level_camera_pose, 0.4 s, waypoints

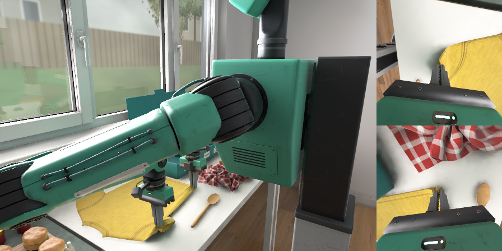R 23 518 1024, 4 100 -3, 82 -5 -56, 5. L -95 493 716, 7 100 -4, -82 8 57, 2. Base. Camera 543, 0 24 97, 100 0 0
R506630506504600497582495444005 L476623429507600496418508557002 B500500500

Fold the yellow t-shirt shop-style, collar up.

R504627507508600494582490444006 L470615434514599491419517556000
